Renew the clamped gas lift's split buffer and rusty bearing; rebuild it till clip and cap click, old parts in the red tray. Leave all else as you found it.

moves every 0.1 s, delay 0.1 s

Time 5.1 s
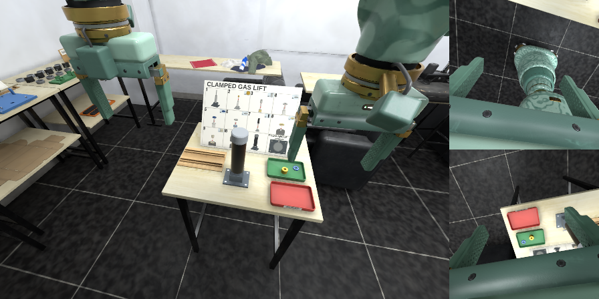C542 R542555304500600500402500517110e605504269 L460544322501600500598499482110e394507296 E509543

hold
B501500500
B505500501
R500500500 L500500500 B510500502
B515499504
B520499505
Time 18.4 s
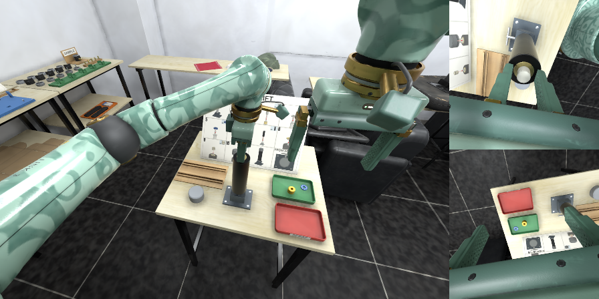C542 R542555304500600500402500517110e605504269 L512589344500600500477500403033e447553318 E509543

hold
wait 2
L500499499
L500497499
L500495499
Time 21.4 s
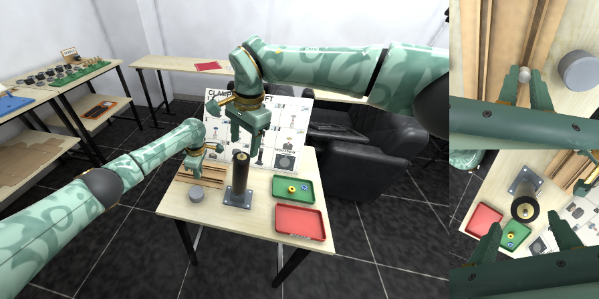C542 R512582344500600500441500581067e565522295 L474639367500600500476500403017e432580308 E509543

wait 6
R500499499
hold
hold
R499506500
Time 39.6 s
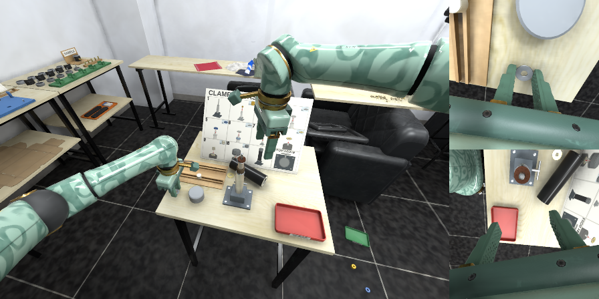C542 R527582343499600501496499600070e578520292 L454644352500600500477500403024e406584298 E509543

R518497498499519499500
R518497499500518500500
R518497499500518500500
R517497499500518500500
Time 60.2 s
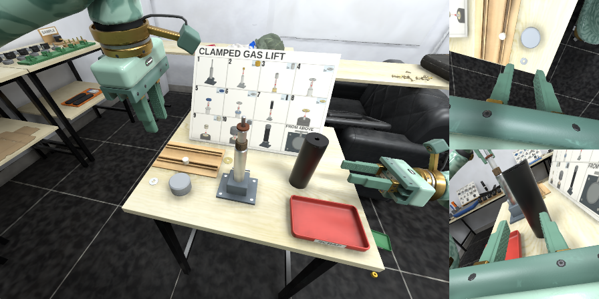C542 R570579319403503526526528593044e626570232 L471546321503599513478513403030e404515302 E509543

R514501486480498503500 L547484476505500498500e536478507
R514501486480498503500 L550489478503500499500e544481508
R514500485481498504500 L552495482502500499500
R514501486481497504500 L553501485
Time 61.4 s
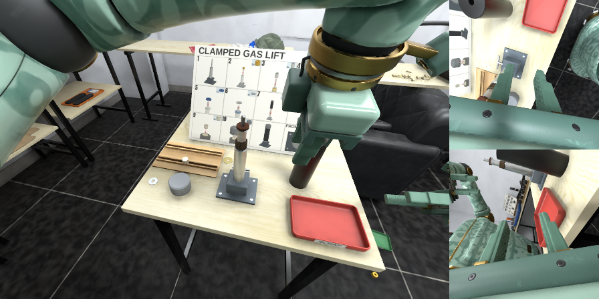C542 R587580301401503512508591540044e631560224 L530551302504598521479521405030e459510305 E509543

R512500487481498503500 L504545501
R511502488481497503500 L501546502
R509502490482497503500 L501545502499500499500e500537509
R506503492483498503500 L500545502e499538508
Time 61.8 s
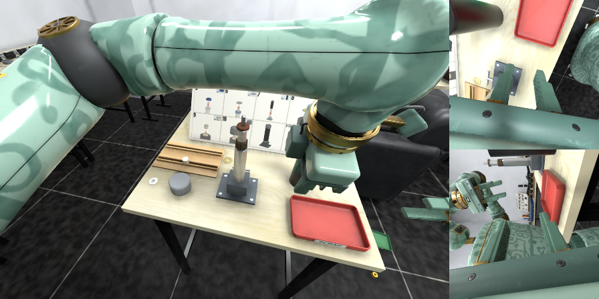C542 R593580296400501508503599514044e631559223 L532570303504598521479521405030e460523309 E509543

R503510493488498502500 L500541501500500499500
R502521492 L500536500
R498527495 L500530500
R494528498500500500500 L499528499
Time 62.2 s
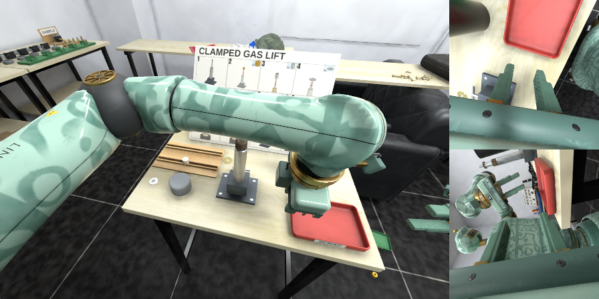C542 R594587293400500506500600499044e630562224 L533587303505598520479521404030e460535311 E509543

R492526500 L500525499
R493523501 L500522499
R496515500 L500514499
R498506500 L499506500
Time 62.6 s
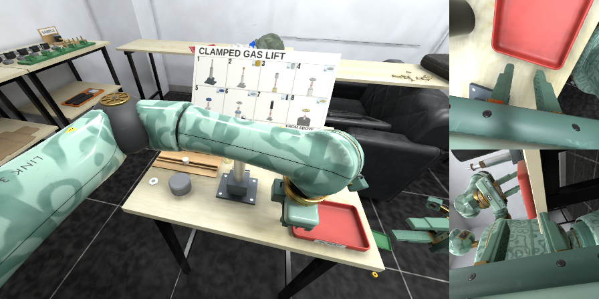C542 R592597293400500506500600500044e628567227 L533597303505598520479521404030e460542311 E509543

L499501500
hold
hold
L504499498
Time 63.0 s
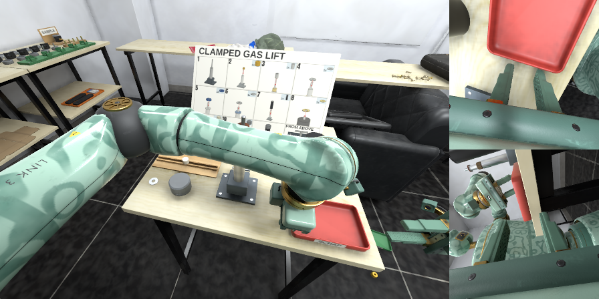C542 R591598293400500506500600500044e628567227 L533598304505598520479521404030e460542311 E509543

L510499497
L514499496
L514499496
L514499496e514504495
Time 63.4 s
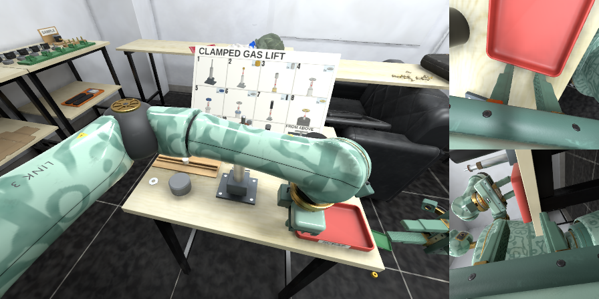C542 R591598293400500506500600500044e628567227 L537598302505598520479521404030e465542309 E509543

L514499496
L515500496
L515499496
L514499496
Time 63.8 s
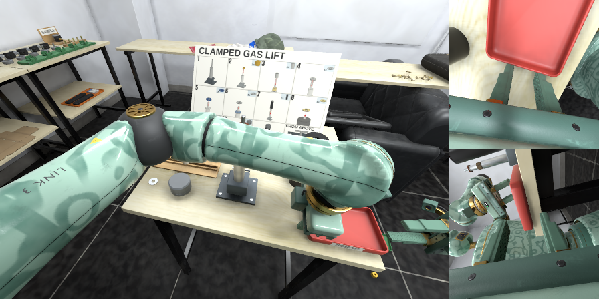C542 R591598293400500506500600500044e628567227 L544598301505598520479521405030e471543307 E509543

L513499496
L510500497
hold
hold
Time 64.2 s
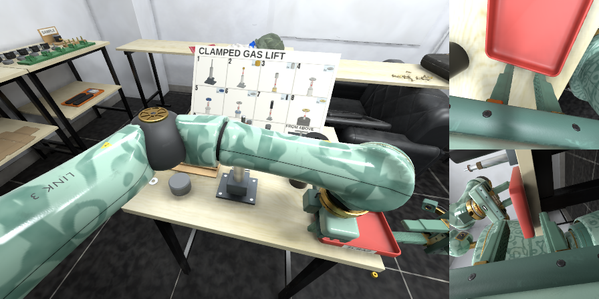C542 R591598293400500506500600500044e628567227 L548598300505598520479521405030e474543305 E509543

hold
L499490500500500500540
L498480500500500500540
L497471500500500500534
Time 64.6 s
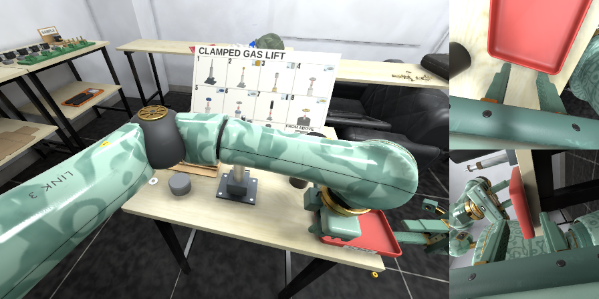C542 R591598293400500506500600500044e628567227 L547594300505598520479521405069e474540305 E509543

L496467501
L495458501
L494450502
L493445504
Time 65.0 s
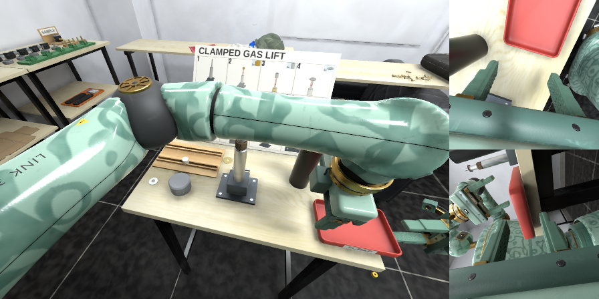C542 R591598293400500506500600500044e628567227 L546577300505598520479521405072e472528305 E509543

L493448506e493468496
L495459510499496498500e492479498
L497473514498492495500
L499485516498489491500
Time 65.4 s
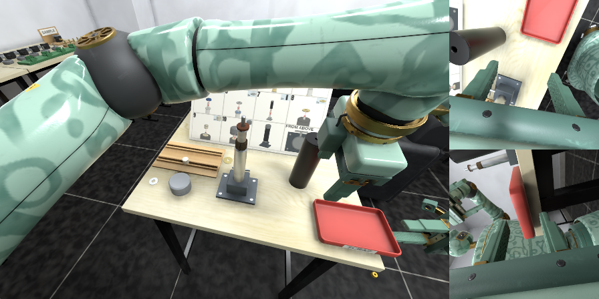C542 R591598293400500506500600500044e628567227 L544560304508598519485520403072e469519305 E509543

L501491515498487489500
L501494515497486489500
L502497517497485488500
L502499519497485488500
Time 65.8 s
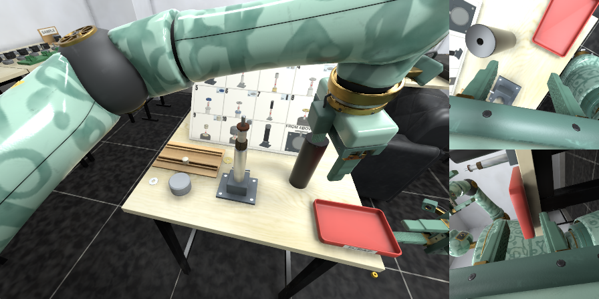C542 R591598293400500506500600500044e628567227 L544557311520596518507517402072e463520307 E509543

L502500520497485488500
L502500520497485488500
L502500521497485488500
L502500520497486488500
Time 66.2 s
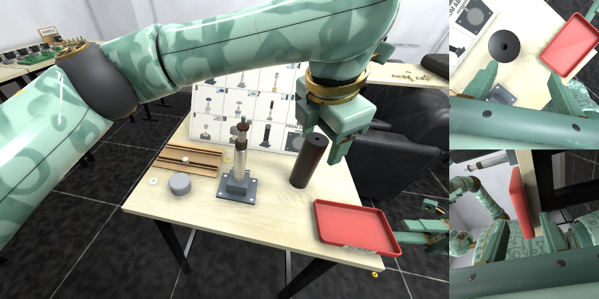C542 R591598293400500506500600500044e628567227 L546557320532593519530509405072e458525310 E509543

L502499519498486489500
L502499515498489491500
L501499511499492493500
L501500506
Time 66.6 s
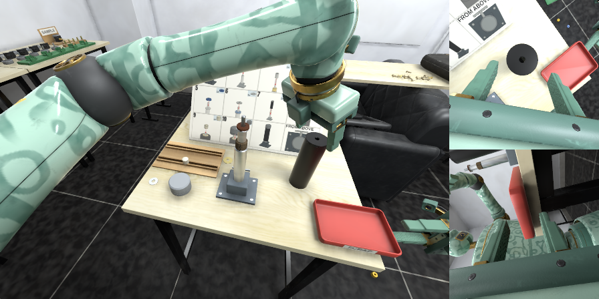C542 R591598293400500506500600500044e628567227 L547557326541589521546501411072e454528311 E509543

hold
L500499499500500500500
L499499499
R499499500 L499499500500499500500
R493498504500499500500 L501501499500494500500
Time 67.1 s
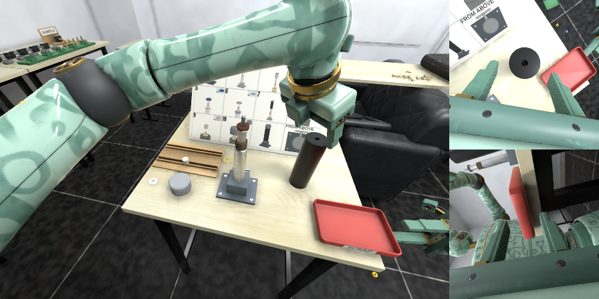C542 R591598293400500506500600500044e628567227 L547557327541588522547500412072e454528312 E509543

R486497508500498500500 L502502498500488500500
R483497507e498500507 L502503497500484500500
R484498503500499500500 L502503498500483500500
R485498500 L502503497501483500500
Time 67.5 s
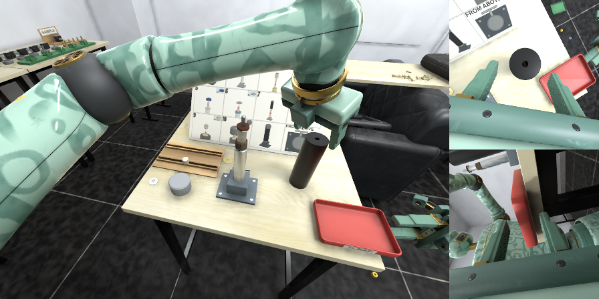C542 R586597296400500504500600499044e628568229 L547559327537589529562500421072e457525310 E509543

R486500500 L502505499501484500500
R491499500 L503508500500489500500
L504510502500494500500
L504511504
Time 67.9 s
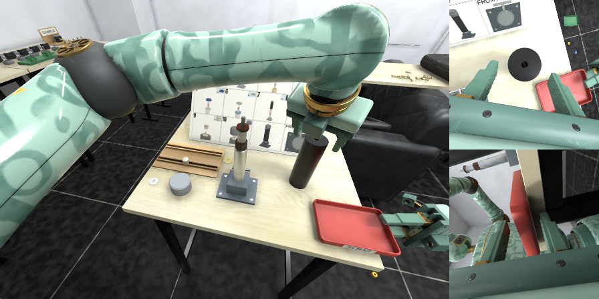C542 R581597296400500504500600499044e628568229 L549562327530588536576500435072e460523309 E509543

L504512504
L503512504
L503511504
L502506502
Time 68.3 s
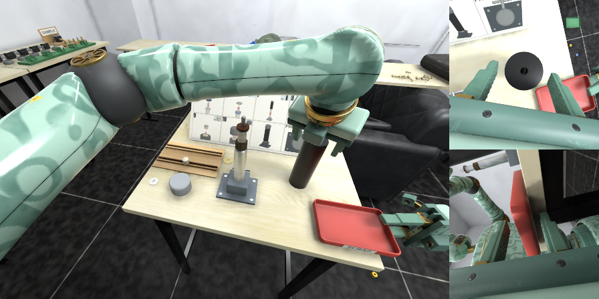C542 R581597296400500504500600499044e628568228 L550567329530588536576500436072e462527309 E509543

L501502500
hold
hold
R500500500
R500501500500500500460 L500499500500500500460
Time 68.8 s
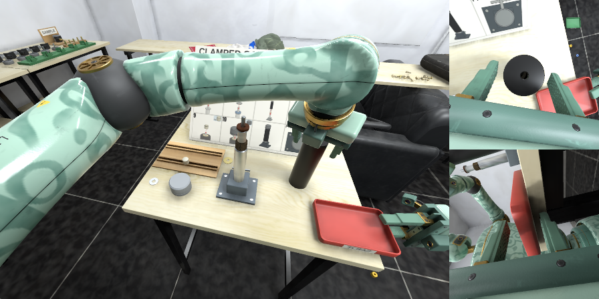C542 R582597296400500504500600499044e628568229 L551568329530588536576500435072e462527309 E509543

R499501499500500500460 L500499500500500500460
R499500499501500500467 L500499499500500500460
L500499499500500500490
R500498500500500500500 L500498499500500500490
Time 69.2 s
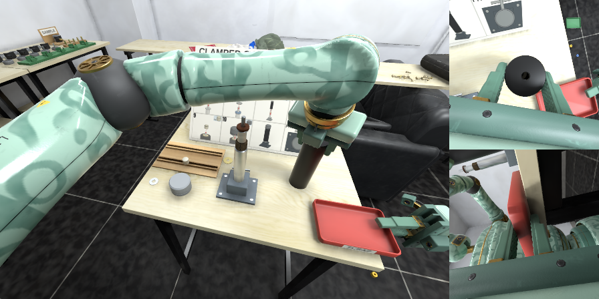C542 R581598296400500504500600500020e627568228 L551568329530588536576500436049e462527309 E509543

R500493500 L500493499500500500490
R500486499 L499487499
R500482499 L499481499
R500481499 L499478499
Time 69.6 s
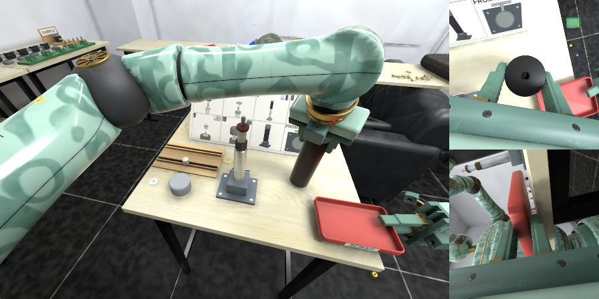C542 R582593296400500504500600500020e628566227 L551564329530589536576500436049e462525309 E509543

R499483500 L500480500
R499485499 L500484500
R500490499 L500490499500500499500
L499495499
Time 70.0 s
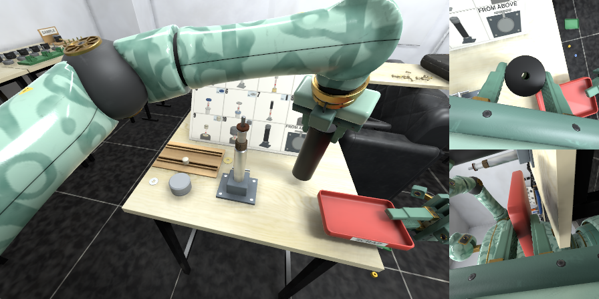C542 R581588296400500504500600500020e630564226 L551558329530588536576500435049e463522308 E509543

hold
hold
hold
B496497500
B489491500
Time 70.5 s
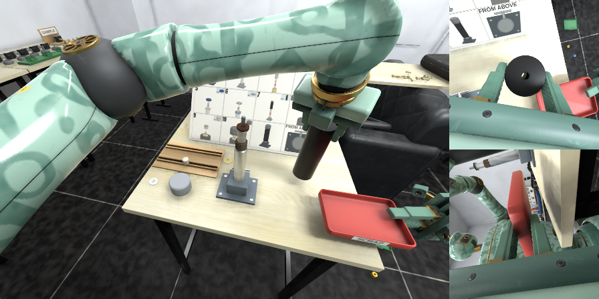C542 R582588296400500504500600499020e630564225 L551558329530588536576500435049e463522307 E509543

B481484500
B475477500
B469473500
B465470500
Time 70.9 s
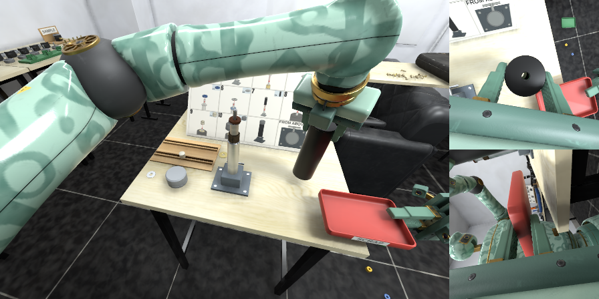C542 R582588296400500504500600500020e631564224 L551558329530588536576500435049e464522306 E509543

B463468500
B463467500
B464468500
B468472500
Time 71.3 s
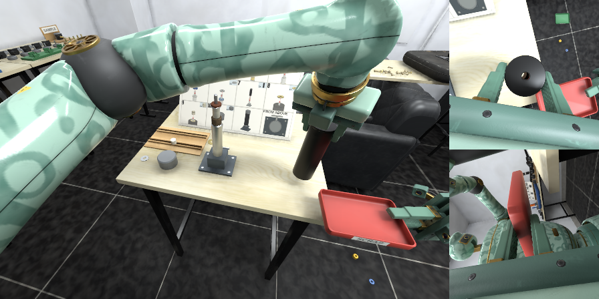C542 R581588296400500504500600500020e631564224 L551558329530588536576500435049e464522306 E509543

B473476500
B479482500
B486488500
hold
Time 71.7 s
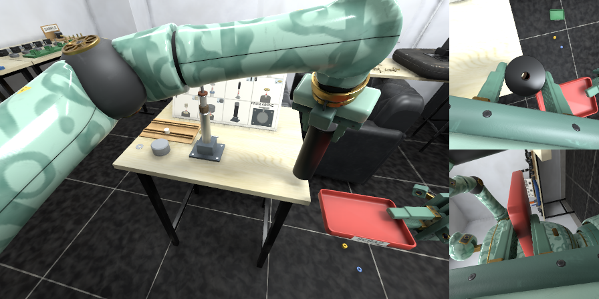C542 R581588297400500504500600500020e630564226 L551558329530588536576500436049e462522308 E509543

B499496500
B500493501
B500488502
B500483503
